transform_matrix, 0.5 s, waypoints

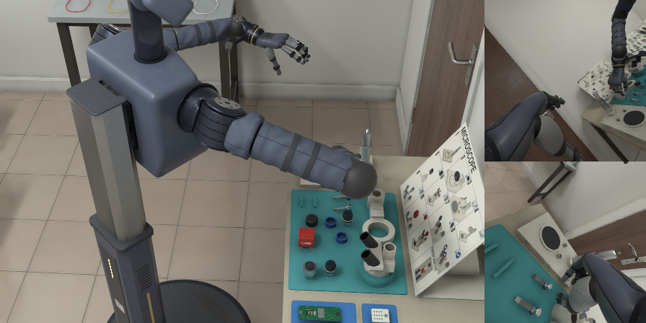R 514 -266 848, 24 -24 -94, 71 71 0, 11, tips 15 28 124, 15 65 126, 6 44 74, -10 40 66, -21 39 60. L 629 108 1031, 22 -61 -76, -19 74 -65, 96, tips 15 12 123, 21 -106 124, 4 -106 125, -13 -107 122, -28 -104 102. Base. Camera -678 -1184 2255, 48 57 -66, 75 -66 -3
right matrix: -0.665 0.707 0.239 0.514 0.664 0.707 -0.243 -0.266 -0.341 -0.003 -0.940 0.848; gripper: 0.011; thumb: 0.015 0.028 0.124; index: 0.015 0.065 0.126; middle: 0.006 0.044 0.074; ring: -0.010 0.040 0.066; little: -0.021 0.039 0.060
left matrix: -0.956 -0.195 0.221 0.629 -0.291 0.738 -0.608 0.108 -0.045 -0.646 -0.762 1.031; gripper: 0.096; thumb: 0.015 0.012 0.123; index: 0.021 -0.106 0.124; middle: 0.004 -0.106 0.125; ring: -0.013 -0.107 0.122; little: -0.028 -0.104 0.102
base: 0.000 0.000 0.000

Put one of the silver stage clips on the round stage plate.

right matrix: -0.655 0.717 0.239 0.514 0.673 0.697 -0.246 -0.265 -0.343 0.000 -0.939 0.805; thumb: 0.015 0.028 0.125; middle: 0.006 0.043 0.073; little: -0.021 0.039 0.059
